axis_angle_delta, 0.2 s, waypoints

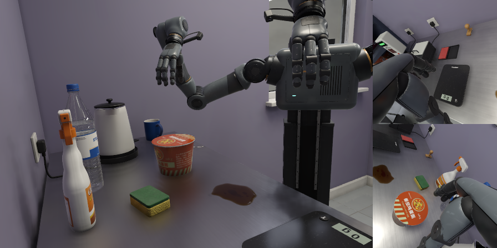R 351 -484 299, 0 0 -100, 100 0 0, 96, tips 17 -13 122, 29 106 124, 6 107 125, -18 107 121. L 599 -93 300, 0 0 -100, -100 0 0, 96, tips 17 13 122, 29 -106 123, 6 -107 125, -18 -107 121. Camera 1204 -144 339, -92 -33 -22, -33 94 -7

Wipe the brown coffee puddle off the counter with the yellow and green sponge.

right position: 0.2 0.0 -0.1; rotation: -0.59 -0.01 0.80 1.9
left position: 0.0 0.0 0.0
